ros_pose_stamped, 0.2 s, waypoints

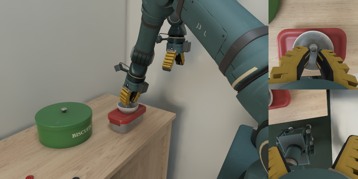R 465 -300 1033, 0 0 -100, 0 -100 0, 87. L 575 -147 915, 30 -5 -95, -17 -98 0, 14. Camera 130 497 1248, 51 -78 -35, -83 -56 3
right_pose: {position: {x: 0.4653, y: -0.3001, z: 1.0325}, orientation: {x: -1.000, y: 0.000, z: 0.002, w: 0.002}}
right_gripper: {position: 0.0872}
left_pose: {position: {x: 0.5746, y: -0.1468, z: 0.9150}, orientation: {x: 0.984, y: -0.086, z: 0.156, w: 0.012}}
left_gripper: {position: 0.0138}

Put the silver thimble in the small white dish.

right_pose: {position: {x: 0.4651, y: -0.3001, z: 1.0327}, orientation: {x: -1.000, y: 0.000, z: 0.001, w: 0.002}}
left_pose: {position: {x: 0.5608, y: -0.1404, z: 0.9540}, orientation: {x: 0.984, y: -0.086, z: 0.156, w: 0.012}}
left_gripper: {position: 0.0539}
